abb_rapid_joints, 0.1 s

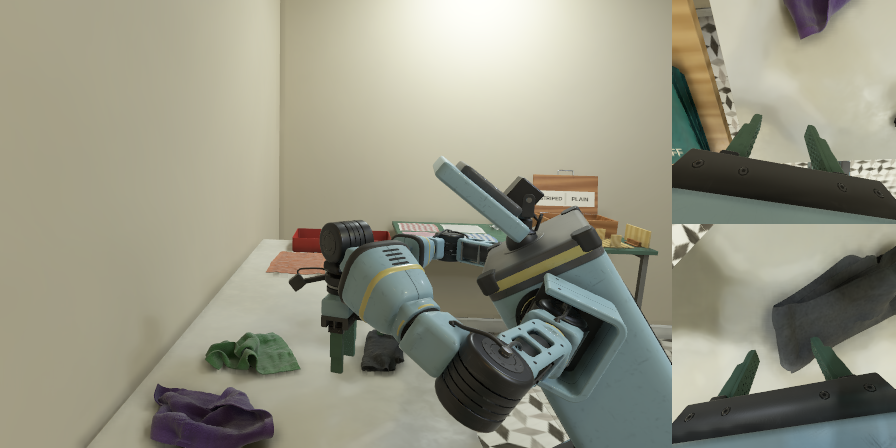R joints 120 37 -86 108 -89 87 -103, 489 -124 41, 0 10 -100, 9 99 10, 72. L joints 143 76 -83 109 -76 115 -142, 420 432 210, -1 1 -100, 5 -100 -1, 60. Torso joints 313. Base. Camera 155 1176 597, 35 -92 -19, -93 -36 3
T_ROB_R: MoveAbsJ [120.5,36.6,-86.2,108.4,-89.5,87.4,-103.1], vmax, fine, tool0;
T_ROB_R: g_MoveTo 72.4;
T_ROB_L: MoveAbsJ [143.4,76.3,-82.5,108.7,-76.0,114.6,-141.7], vmax, fine, tool0;
T_ROB_L: g_MoveTo 60.1;
Set_torso [312.6];
Set_base [0.0,0.0,0.0];

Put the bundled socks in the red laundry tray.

T_ROB_R: MoveAbsJ [123.9,34.2,-85.5,107.1,-87.1,92.2,-101.8], vmax, fine, tool0;
T_ROB_R: g_MoveTo 80.4;
Set_base [0.1,-0.1,0.0];
